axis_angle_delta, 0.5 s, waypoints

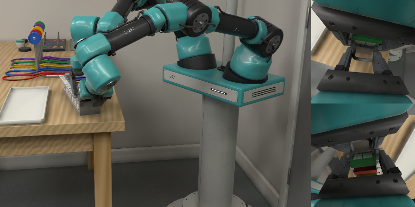R 761 120 904, 0 0 -100, 95 -31 0, 77. L 774 158 881, -24 -75 -62, -95 31 0, 55. Camera 1469 1327 1315, -60 -73 -32, -78 63 1

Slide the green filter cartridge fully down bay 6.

right position: 0.0 0.0 -0.2
left position: 0.0 0.0 0.0; gripper: 4.4
